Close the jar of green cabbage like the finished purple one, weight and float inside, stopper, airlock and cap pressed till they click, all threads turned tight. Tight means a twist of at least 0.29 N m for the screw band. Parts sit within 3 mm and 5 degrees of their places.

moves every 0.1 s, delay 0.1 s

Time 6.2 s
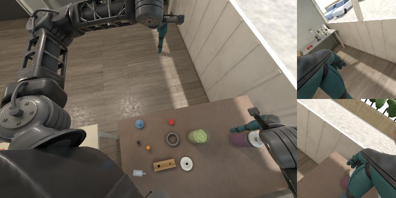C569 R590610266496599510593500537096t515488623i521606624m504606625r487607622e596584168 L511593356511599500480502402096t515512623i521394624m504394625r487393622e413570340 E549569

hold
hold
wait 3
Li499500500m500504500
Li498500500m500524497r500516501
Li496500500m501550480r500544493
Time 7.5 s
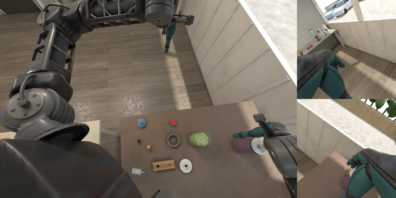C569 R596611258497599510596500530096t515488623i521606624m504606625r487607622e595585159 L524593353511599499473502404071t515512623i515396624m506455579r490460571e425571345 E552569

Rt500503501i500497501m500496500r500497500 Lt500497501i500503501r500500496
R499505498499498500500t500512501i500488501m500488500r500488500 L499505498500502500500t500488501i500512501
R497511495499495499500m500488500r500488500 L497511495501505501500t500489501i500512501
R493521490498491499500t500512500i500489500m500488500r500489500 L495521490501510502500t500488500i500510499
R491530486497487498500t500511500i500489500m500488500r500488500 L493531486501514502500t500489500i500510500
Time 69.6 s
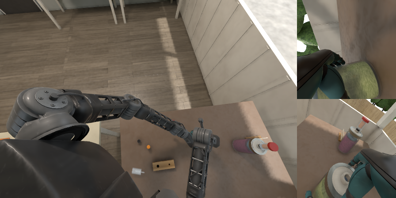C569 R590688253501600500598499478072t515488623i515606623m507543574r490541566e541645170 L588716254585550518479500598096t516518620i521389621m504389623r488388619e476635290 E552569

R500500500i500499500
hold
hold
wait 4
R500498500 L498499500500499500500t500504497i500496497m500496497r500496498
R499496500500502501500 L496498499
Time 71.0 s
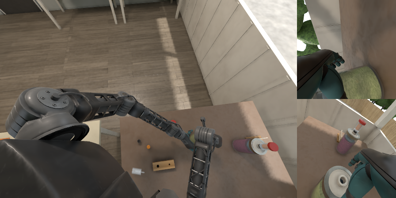C569 R589680253500600500597500476072t515488623i515606623m507543574r490541566e542644172 L580711252584550519478500598096t516521618i521385619m504385620r488384617e465638296 E552569

R500489500 L480488496
R500494500 L485491497
L490494497
L495497499
hold
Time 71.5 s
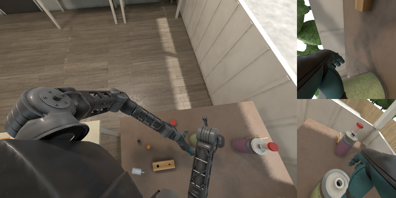C569 R589677254500600500597500476072t515488623i515606623m507543574r490541566e542644172 L572707250584550519478500598096t516521618i521385619m504385620r488384617e457638300 E552569

hold
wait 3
Lt499498502i498502502m499514501r500506501
Lt499495504i496506504m500544495r499537501
Lt500492504i495508504m501564470r501567479
Lt500493503i496508503m502551457r502562453
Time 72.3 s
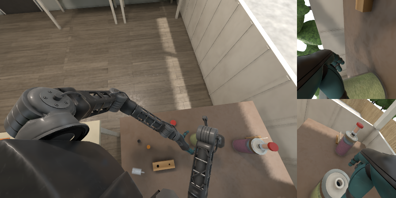C569 R589677254500600500597500476072t515488623i515606623m507543574r490541566e542644172 L573707250585550519478500598090t515517621i517390622m505433611r489428615e457638300 E552569

Lr500531454
Lt500498501m501505486r500507473
Lm501501494r501501493
Lr501501496
Lr501500498
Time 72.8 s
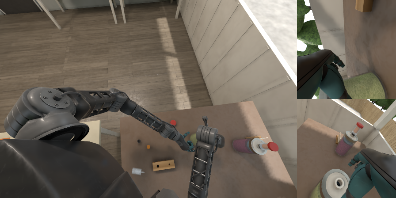C569 R589677254500600500597500476072t515488623i515606623m507543574r490541566e542644172 L573707250585550519478500598072t515513623i515395624m506456576r489460568e457638300 E552569

hold
L499500500t500495502i500510502
R502500498500497500500 L493500500499499502500t500488502i500518502
R504500496499493500500 L486500500499499504500t500488501i500516501
R507500493498488500500 L474501500499500507500t500489500i500511500
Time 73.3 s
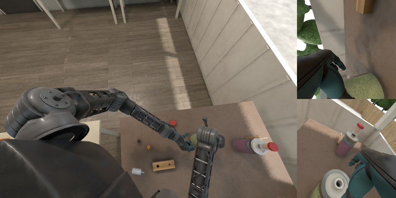C569 R590677253500600500598500480072t515488623i515606623m507543574r490541566e542644171 L570707250583552519477501597056t515504625i515409626m507456575r490460566e456638301 E552569

R511500492497484500500 L464500501498501510500t500491500i500511500
R514500489496479500500e519492474 L453501502497500513500t500489500i500512500
R516499487495475499500e522488469 L446501502496500515500t500489500i500506500
R517500485495473499500 L443502501495500517500t500491500i500505500
R517500485495473499500 L443501503496500517500t500491500
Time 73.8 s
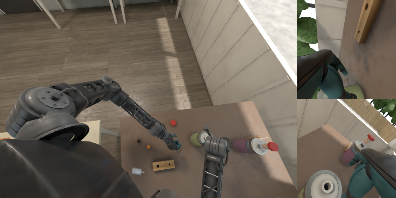C569 R597677247502600492599499517072t515488623i515606623m507543574r490541566e550641160 L546708251570570516477500597032t515487625i515424626m507456575r490460566e447632314 E552569

R517500485495474498500 L443502503496500517500t501491499i502514498m500500498r500500499
R517500485496474497500 L442502502496500517500t500498500i500501500m499500500
R517500485496473497500 L442502502496500517500t500499500
R517500485496473497500 L442503502496500517500m500500501
R517500485497474497500 L443503502496501517500r500500501
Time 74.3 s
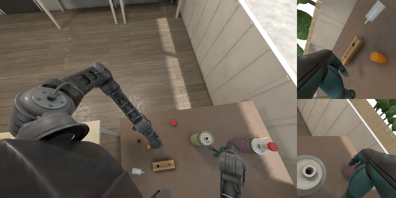C569 R606678239512598486578500562072t515488623i515606623m507543574r490541566e560631142 L514709252545589510477500597023t515480625i515428625m506457574r490460565e438620327 E552569

R517500485497474496500 L445502503496501517500
R517500484497473496500 L452502503496500515500
R516500484498473496500 L459502502497500512500
R516500484498473496500 L471502501498500509500
R516501484498474495500 L482502501499500506500
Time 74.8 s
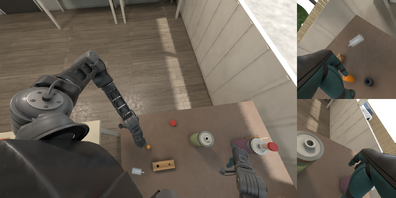C569 R617678229526596491534500594072t515488623i515606623m507543574r490541566e570613127 L486711253519598504477500597023t515479625i515427626m506456574r490460566e433609334 E552569

R515500486499477495500 L492501500
R512500488500481497500
R509500492500487498500
R506500495500492498500
R502501497500496499500
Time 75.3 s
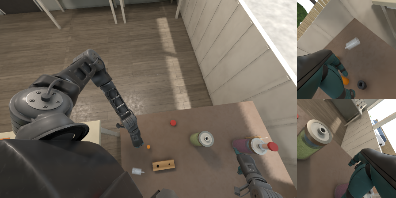C569 R623677224534594499505500600072t515488623i515606623m507543574r490541566e574604123 L484711253517599504477500597023t515479625i515427626m506456574r490460566e433609334 E552569

hold
hold
hold
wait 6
L499503500
L499506499
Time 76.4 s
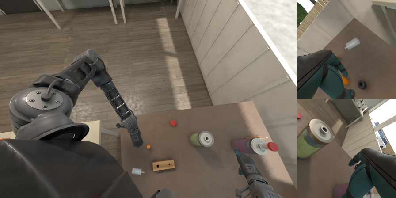C569 R623678224534594500502499600072t515488623i515606623m507543574r490541566e574603122 L483711253517599504477500597023t515479625i515427626m506456574r490460566e433609334 E552569

L498510499
L498513498
L498516498
L498517499
L499516499
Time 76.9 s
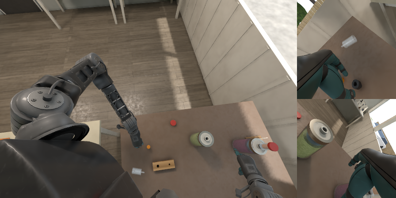C569 R623678224534594500502500600072t515488623i515606623m507543574r490541566e574603122 L482719252517599504477500597023t515479625i515427626m506456574r490460566e434613332 E552569

L499514499
L500511500
L500509500500500501500
L500506500
L500503500
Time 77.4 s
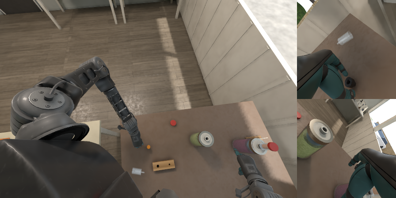C569 R623678224534594500502499600072t515488623i515606623m507543574r490541566e574603122 L482724252516599504477500597023t515479625i515427626m506456574r490460566e437616330 E552569

hold
L499501500
Lt500494500i500505500
hold
Lt500495500i500506500
Lt500495500i500506500
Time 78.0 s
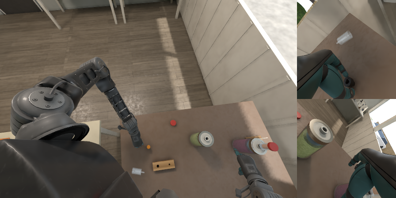C569 R623678224534594500502499600072t515488623i515606623m507543574r490541566e574603122 L482725252516599504477500597017t515475625i515430626m506457574r490460566e437616330 E552569

Lt500496500i500506500
Lt499495500i500506500
Lt500497499i501504499
Lt501491497i502510497m500500498r500500498
Lt501485495i502516494m500500497r500500497
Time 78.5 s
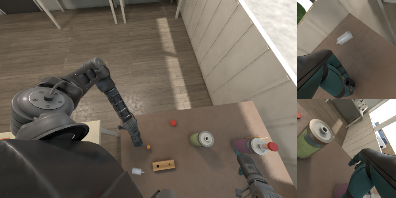C569 R623678224534594500502499600072t515488623i515606623m507543574r490541566e574603122 L482725252516599504477500597010t515471625i515436626m506457574r490460566e437616330 E552569

Lt501483495i502517494m500500497r500500497
Lt502482495m500500497r500500497
Lm500500497r500500497
Lm500500497r500500497
Lm500500497r500500497
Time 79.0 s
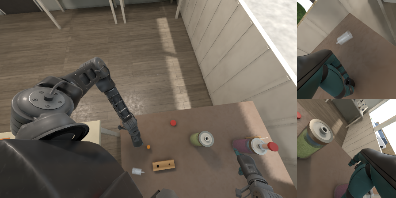C569 R623678224534594500502499600072t515488623i515606623m507543574r490541566e574603122 L482725252516599504477500597008t516470624i515437625m506456570r490460562e437616330 E552569

hold
Lt501483494m500500497r500499497
hold
Lm500500497
Lt501483495r500499499
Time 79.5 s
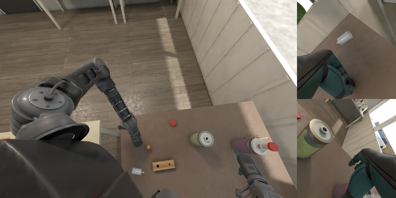C569 R623678224534594500502499600072t515488623i515606623m507543574r490541566e574603122 L482725252516599504477500597008t516470624i515437625m507456564r490459557e437616330 E552569

hold
Lm500499499r500499499
L500498500
L500494500
L504488500
L510482500
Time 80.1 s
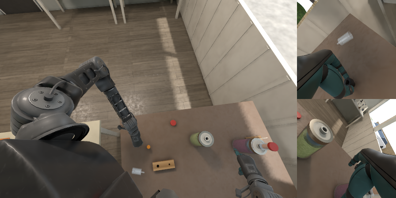C569 R623678224534594500502499600072t515488623i515606623m507543574r490541566e574603122 L482723252516599504477500597009t516470624i515437625m507455563r490458556e436615330 E552569

L519476501500499500500
L529471501500498500500
L539469501500497500500e516491506
L548469501500497500500e524492504
L552470501500497500500
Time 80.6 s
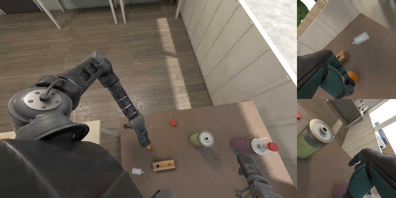C569 R623678224534594500502499600072t515488623i515606623m507543574r490541566e574603122 L500707252516599504473500596009t516470624i515437625m507455563r490458556e444610334 E552569

L553469501500497500500
L553469501500497500500
L553470501500497500500
L554470501500497499500
L553469502500497499500
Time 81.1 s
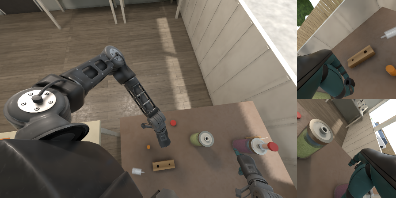C569 R623678224534594500502500600072t515488623i515606623m507543574r490541566e574603122 L526693253515599505468500595009t516470624i515437625m507455563r490458556e459605334 E552569

L553470502500497500500
L554471501500497500500
L555474501500497500500e535487488
L556479501500497500500e534490485
L557486502500497499500e534496480
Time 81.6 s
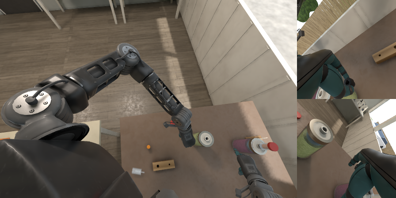C569 R623678224534594500502500600072t515488623i515606623m507543574r490541566e574603122 L555677254515599506463500593009t516470624i515437625m507455563r490458556e477598330 E552569

L559493501500497499500
L556496501500497499500
L549498500500497500500
L537500501500497500500
L525501501
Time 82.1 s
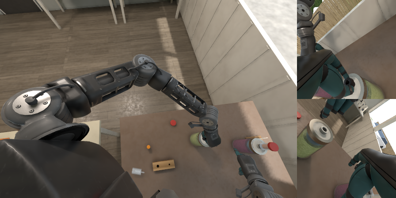C569 R623677224534594500502500600072t515488623i515606623m507543574r490541566e574603122 L584674254514599506458500591009t516470624i515437625m507455563r490458556e494598316 E552569

L514501501
L506500501
hold
L500500500
hold
hold
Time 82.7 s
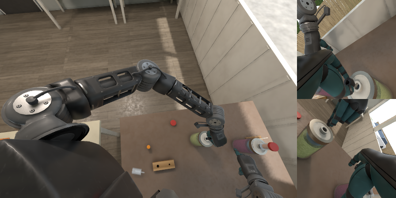C569 R623677224534594500502499600072t515488623i515606623m507543574r490541566e574603122 L590674254515599507457500590009t516470624i515437625m507455563r490458556e498599311 E552569

hold
hold
hold
Lt500483495i503517494r500499500
hold
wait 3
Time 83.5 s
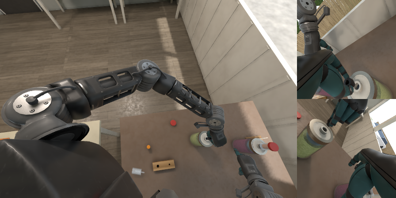C569 R623677224534594500502499600072t515488623i515606623m507543574r490541566e574603122 L590674254515599507457500590009t515470624i515438625m507455563r490457556e498599311 E552569

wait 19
L500502500t502483495
L501504500
L501506500
L501508499
L501509500499500500500
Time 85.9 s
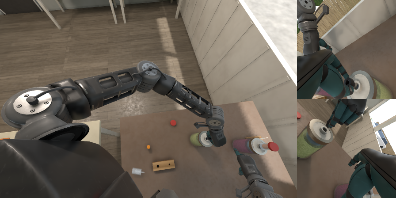C569 R623677224534594500502499600072t515488623i515606623m507543574r490541566e574603122 L590676254515599507457500590009t515470624i515438625m507455563r490457556e498600310 E552569

L501509500
L500509500
L500509500
L500507500
L500505500e501499498
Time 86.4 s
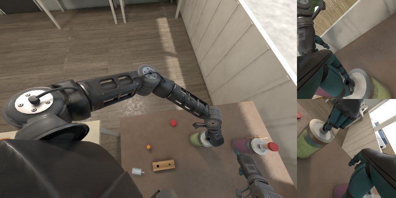C569 R623677224534594500502499600072t515488623i515606623m507543574r490541566e574603122 L590681254515599506457501590009t515470624i515438625m507455563r490457556e498604307 E552569

L500504500
L500503500
hold
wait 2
Lt502485495i502515495
Lt501493498i501507498
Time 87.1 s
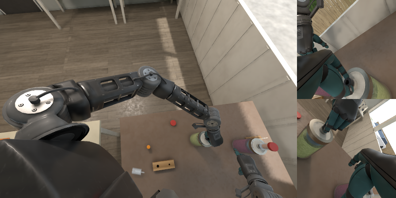C569 R623678224534594500502499600072t515488623i515606623m507543574r490541566e574603122 L590682254515599506457501590009t515470624i516438625m507455563r490457556e498604307 E552569

Lt500501500i500499500
Lt500502500i500497500
Lt500504500i500496500
hold
Li500497500m500501502r500501502
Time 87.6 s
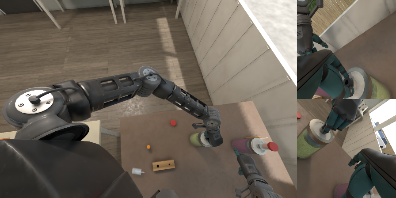C569 R623678224534594500502499600072t515488623i515606623m507543574r490541566e574603122 L590683254515599506457501590015t515474624i515434625m507455563r490457556e498604307 E552569

Lm500501506r500502506
Lm500502507r500503507
L500495500m500500506r500502506
L500490500t500498500i500502500m499500506r500501505
L501489501t500491500i501509500
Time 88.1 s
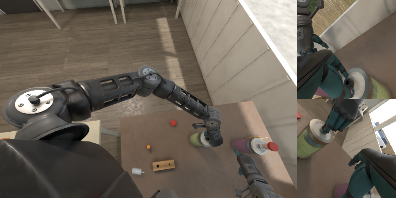C569 R623678224534594500502499600072t515488623i515606623m507543574r490541566e574603122 L590681254515599506457501590016t515475624i515431625m507457571r490460564e498604307 E552569

L501492501t501486497i502514496m500500501r500499500
L500495500t500497500i500505500m500500501r500500501
L500497499t499500501i499501501
L500498499501500500500t499502502r500500501
Lt500498500
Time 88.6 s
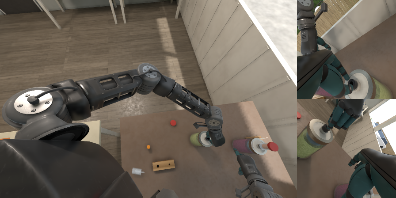C569 R623678224534594500502499600072t515488623i515606623m507543574r490541566e574603122 L590678254515599506457501590004t515467624i516440625m506457575r490460566e498602309 E552569

L500499500t502484495i503517494m500500498r500500498
Lt500499500i500501500m500500499r500500499
Lt500494498i501505498r500500499
L501501500t499504502i499494502m500500501r500500501
L501502500
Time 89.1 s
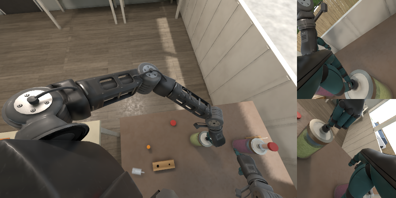C569 R623678224534594500502499600072t515488623i515606623m507543574r490541566e574603122 L590678254515599507457500590000t515461623i517447624m506457574r490460565e498601309 E552569

L500503500
L499504500
L499505500
L499506500500499501500
L498506500
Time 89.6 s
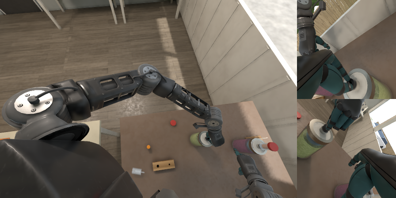C569 R623678224534594500502499600072t515488623i515606623m507543574r490541566e574603122 L590680254515599507457500590000t515465625i516442625m506457574r490460566e498602308 E552569

L497509501
L496512501500499501500i500499500
L496514501t501500499
L495515502
L495515502i500498501
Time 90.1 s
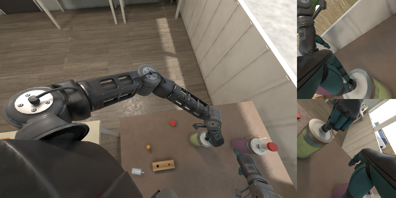C569 R620677226534594500502499600072t515488623i515606623m507543574r490541566e571602124 L586680256515599506455501589001t514466624i516443625m506457574r490460566e494602309 E552569

Li499496501
Lt502493498i501504499m500500499r500500499
Lt502484495i502512495m500500497r500500497
Lt503476491i504520491
L494515503t504474489i505523489m500500497r500500497
Lm500500497r500500497
Lt504476490i504522490m500500497r500500497
